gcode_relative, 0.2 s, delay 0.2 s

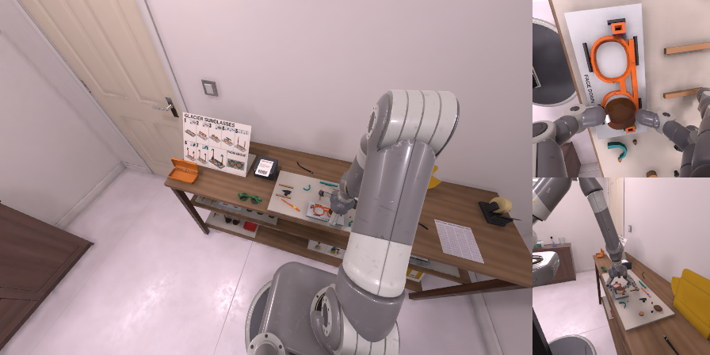R 499 -18 47, 9 -2 -100, 98 -17 9, 37, tips 0 -32 157, 30 108 169, 0 29 160, -30 108 169. Base. Camera 11 179 870, 58 18 -80, 30 -96 0

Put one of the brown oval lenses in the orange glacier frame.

G91 G1 X0.2 Y0.2 Z-3.1 A0.0 B0.1 C0.2 S22.6
